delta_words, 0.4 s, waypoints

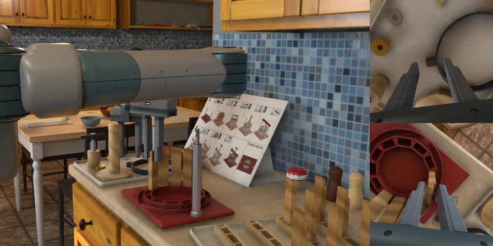R -86 314 1191, 0 100 0, -84 0 54, 25. L -191 389 1510, 0 100 0, 97 0 -24, 46. Base. Camera 443, 0 18 98, 100 -1 0

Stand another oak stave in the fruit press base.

R up 9 tipaway 0 open 21 L right 0 B500500500
